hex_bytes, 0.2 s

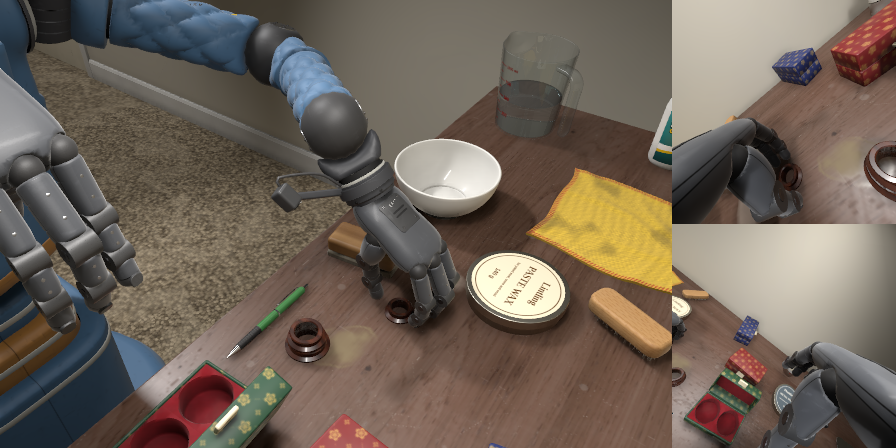R -189 252 286, 0 100 0, 79 0 -61, 96, tips 17 -13 122, 29 106 124, 6 107 125, -18 107 121. L 66 516 470, 0 100 0, -79 0 61, 43, tips 17 -17 124, 26 -76 124, 6 -77 124, -15 -77 121. Camera 539, -1 64 76, 100 2 0

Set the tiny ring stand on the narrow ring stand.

8008008008008008000008008008008008008008008008008008008007FA7FE8278008008008CA800800800800800800800800800800800800
